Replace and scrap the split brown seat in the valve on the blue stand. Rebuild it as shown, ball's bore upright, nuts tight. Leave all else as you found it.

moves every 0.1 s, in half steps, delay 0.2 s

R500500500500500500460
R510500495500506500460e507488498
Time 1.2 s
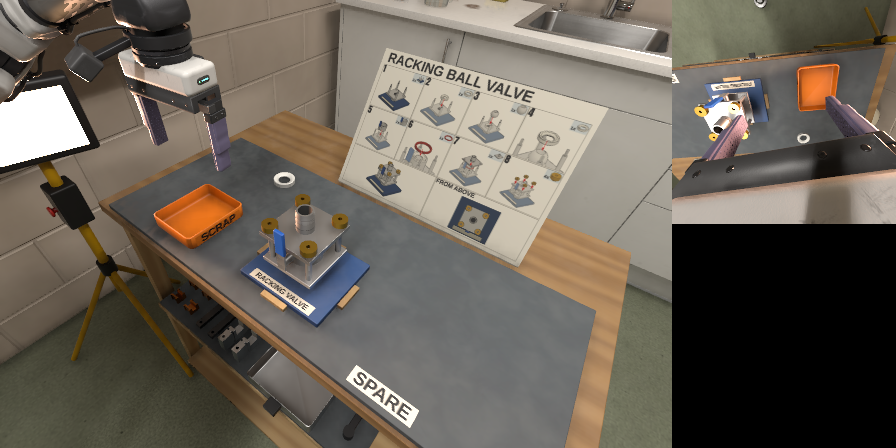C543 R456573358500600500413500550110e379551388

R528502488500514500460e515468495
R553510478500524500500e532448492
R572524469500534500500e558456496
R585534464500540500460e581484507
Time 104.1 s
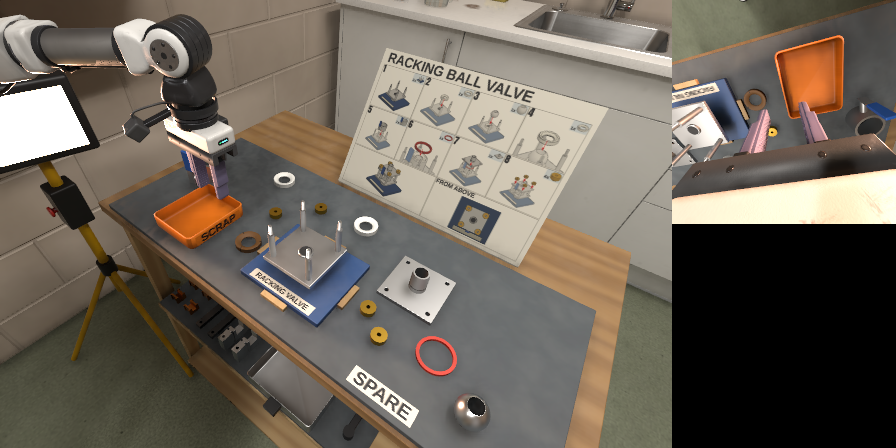C543 R455600373500600500420500561041e366554385

R540544474500408500500
R540552474500400500500
R539552476500400500500
R533548479500410500500
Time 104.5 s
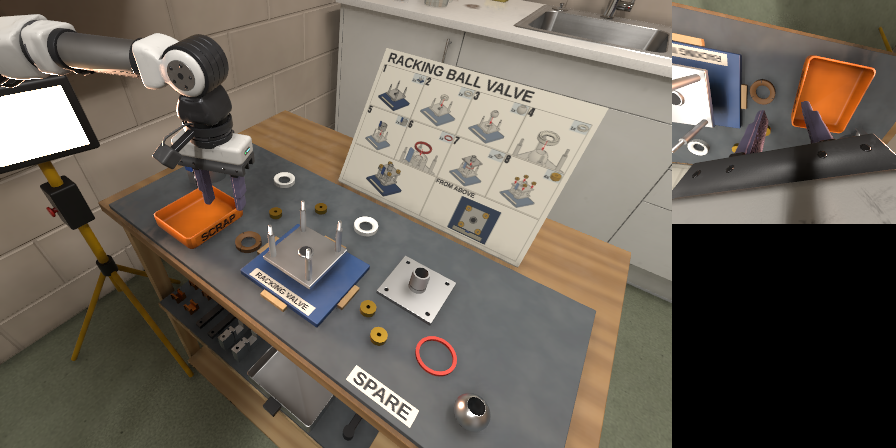C543 R462608368500600500400500506059e375550387

R525542485500426500500
R512526492501456499500
R504510498500484497500
hold
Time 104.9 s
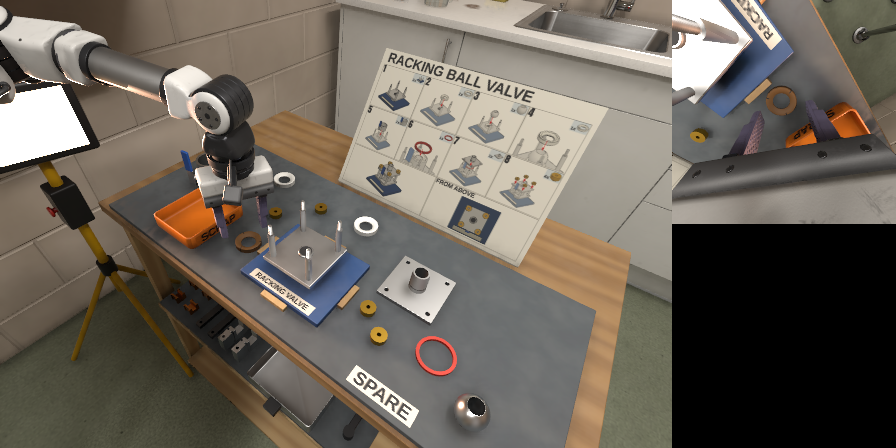C543 R468617365499600500412499452059e381549388

hold
R501512499500500500500
R501526499
R501530499
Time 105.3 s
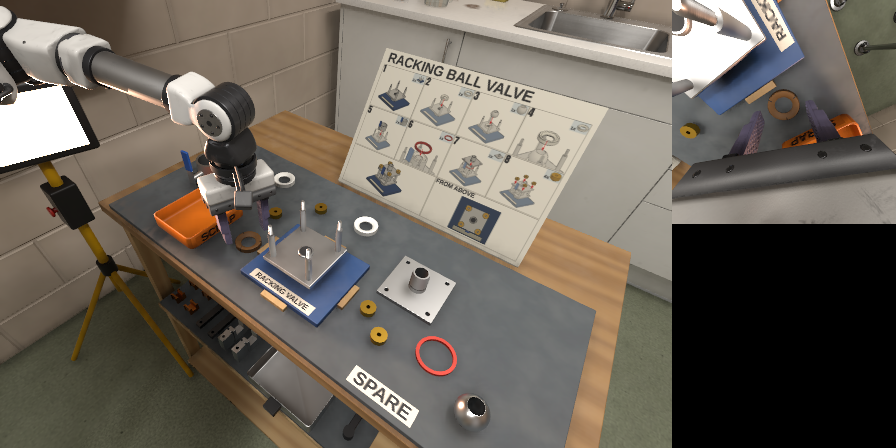C543 R469618365500600500416500446059e382550389

R500522500
R499512499
hold
hold
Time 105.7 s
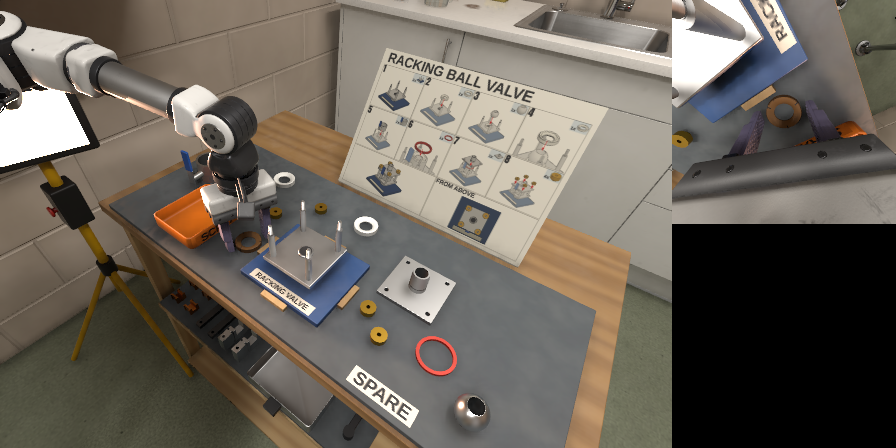C543 R469624364500600500416500446059e382552389

hold
R500500500500500500483
hold
hold
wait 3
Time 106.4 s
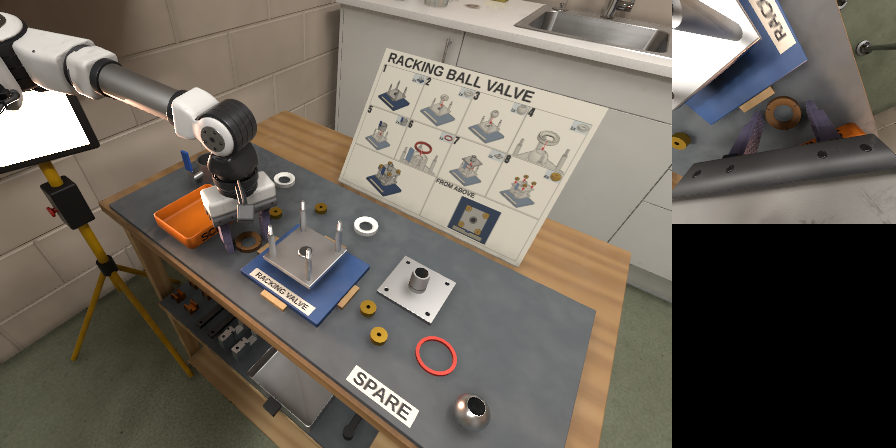C543 R469624364500600500416500446048e382552389

R499490501
R497472503500500500494
R489456509
R474446517
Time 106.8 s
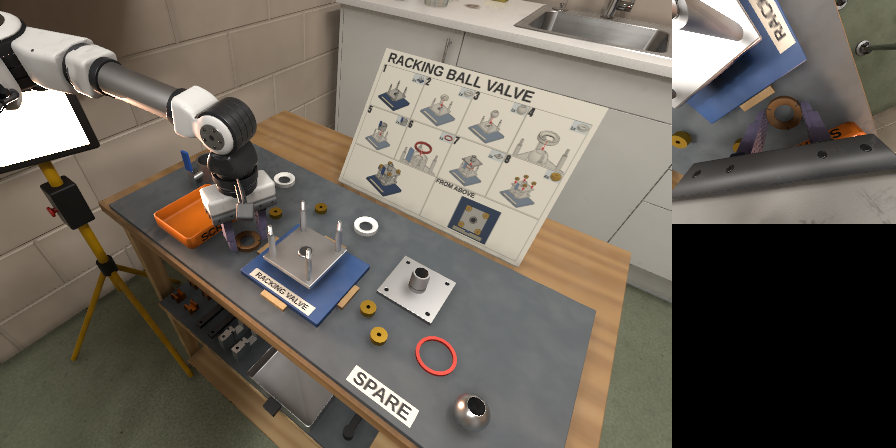C543 R468622365500600500416500446047e382551389

R454448529
R433460539
R421478547
R417492548
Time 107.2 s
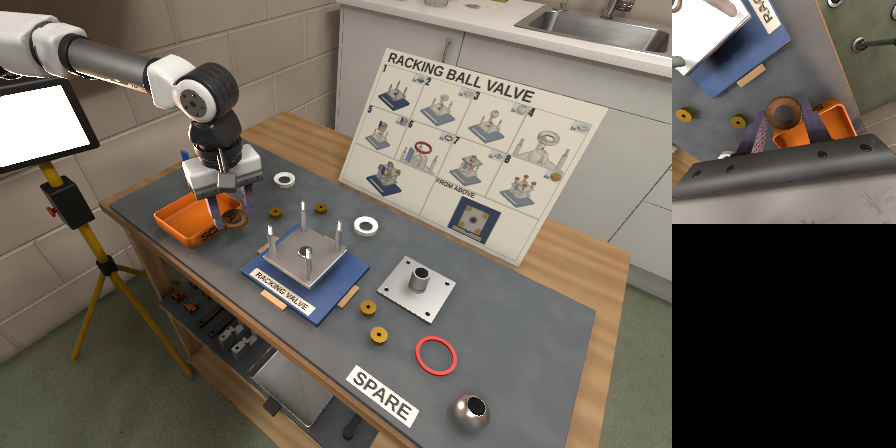C543 R459611370501600500416501446047e370547385

R429506541
R447514530
R468514520
R486508509
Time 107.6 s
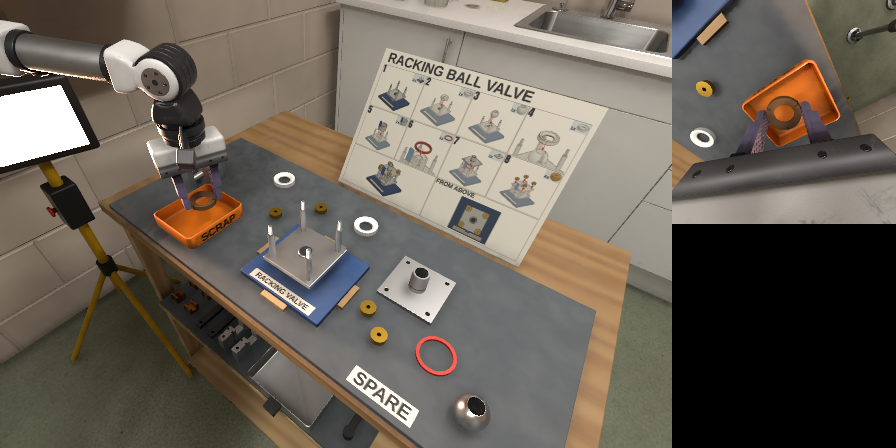C543 R446611378501600500416500446047e356549379

hold
hold
hold
R501514499
R500530497
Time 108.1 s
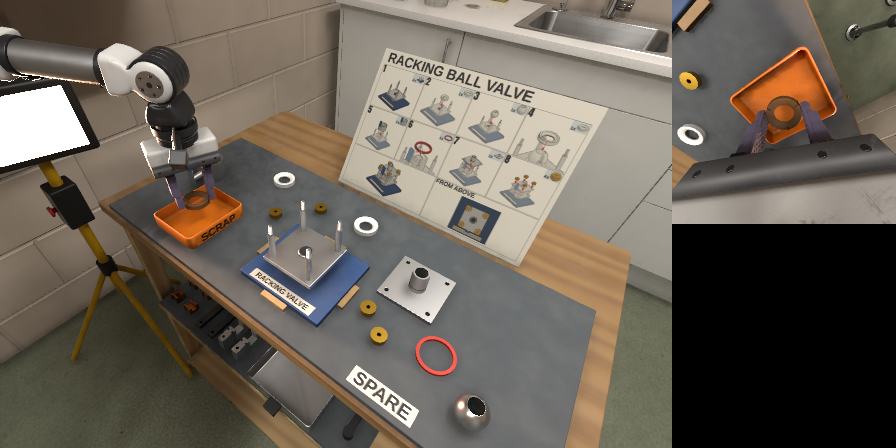C543 R443613380500600500416500446047e352550377

R500540497
R501538499
R501532499
R500522500
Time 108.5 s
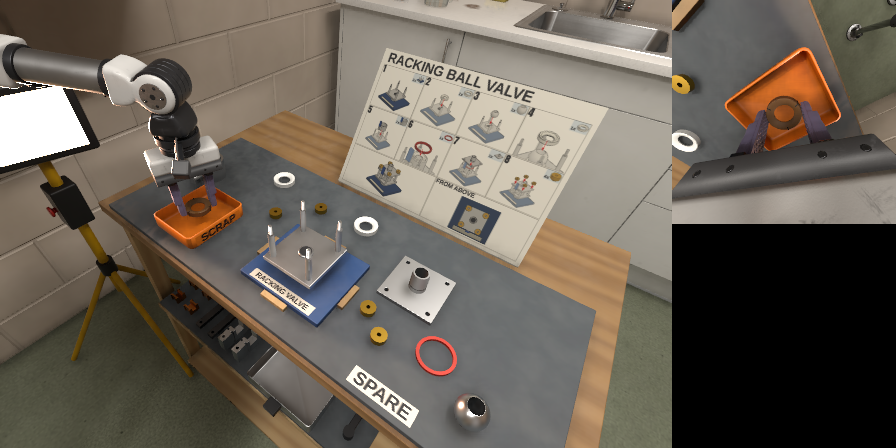C543 R443619379500600500416500446047e353553378

R500512500
hold
hold
hold
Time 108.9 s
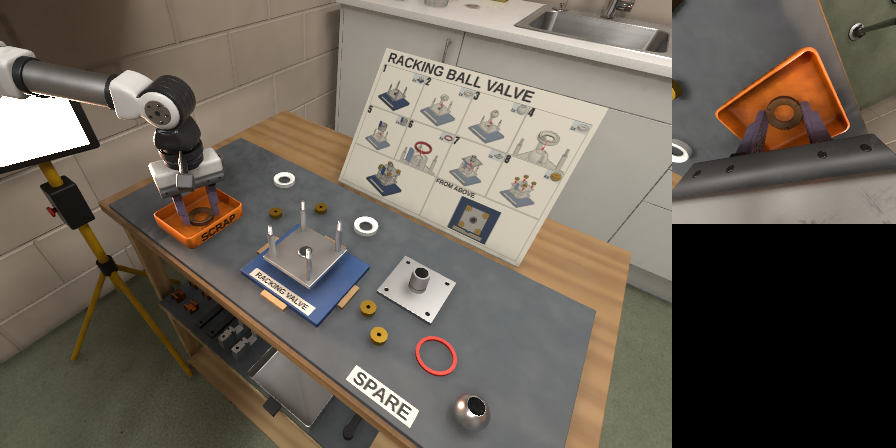C543 R443623379500600500416500446047e353555379

R500500500500500500515
R500500500500500500513
hold
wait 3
R500492500
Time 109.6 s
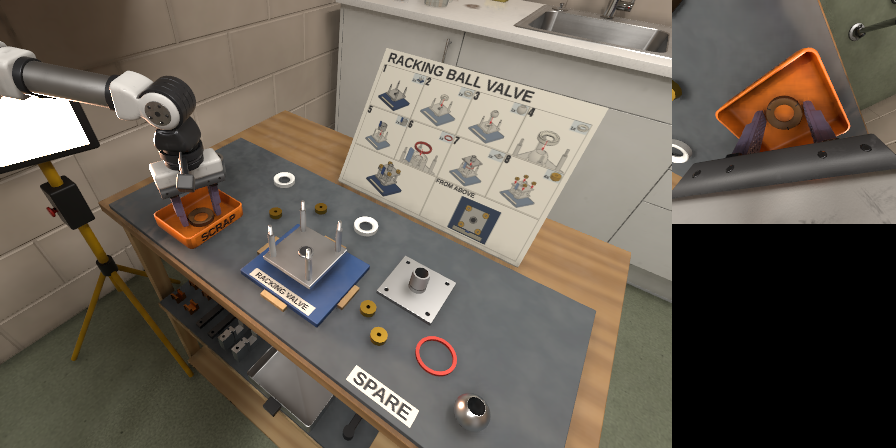C543 R443623379500600500416500446060e353555379

R500476500
R500464500
R501460501500502500500
R509466511500512500500
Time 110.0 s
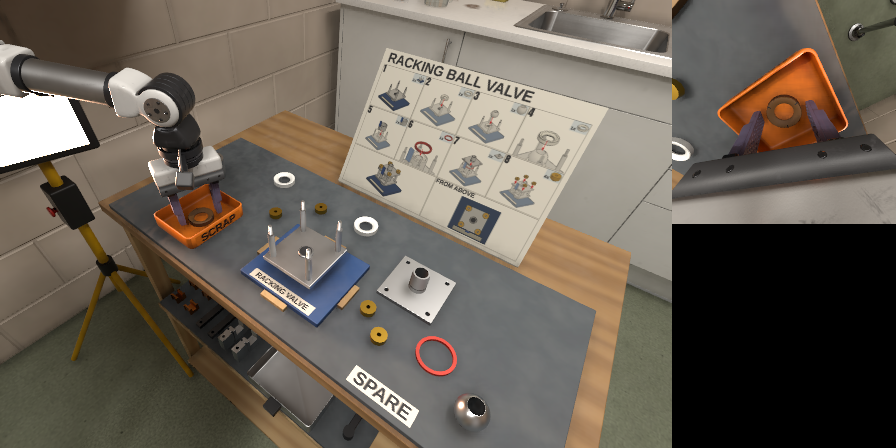C543 R443621379500600500416500446060e353554379

R524480525500524500500
R542494540500538500500
R557500553501552501500
R567502563501562501500
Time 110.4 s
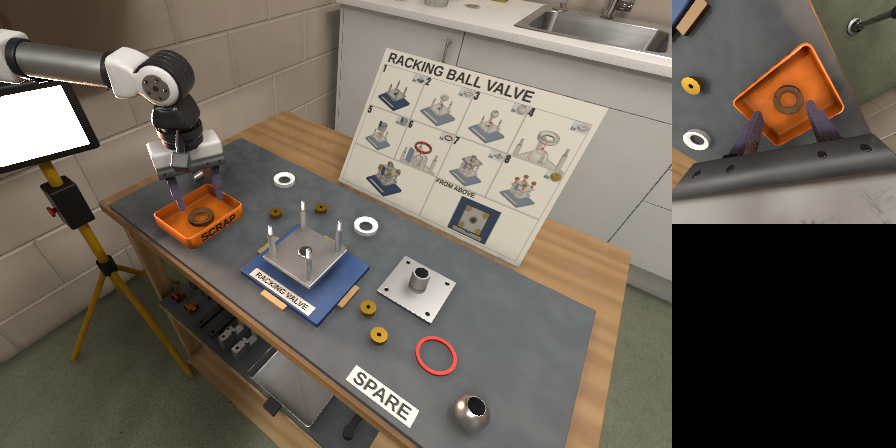C543 R447614383500600500410500457060e357552381

R573502568500566500500
R575506569500568500500
R575508569501570499500
R572510567501568499500
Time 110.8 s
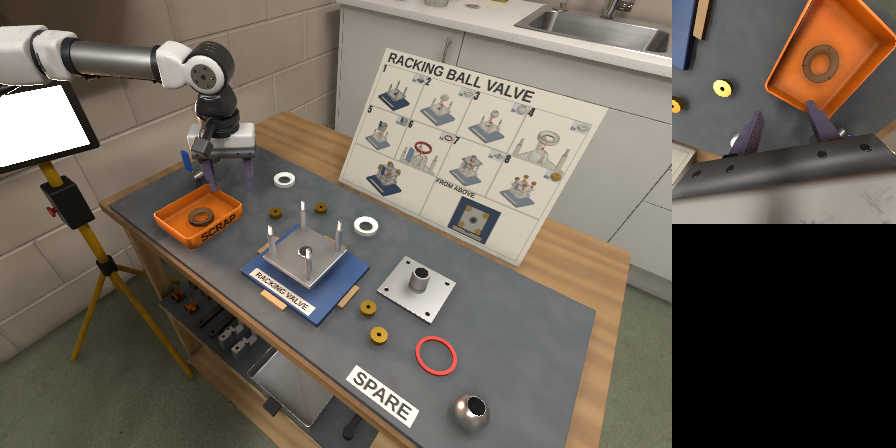C543 R459614394500600500400500494060e369555386

R569512564501564499500
R559514554503554500500
R544514541503542500500
R526512525501528499500
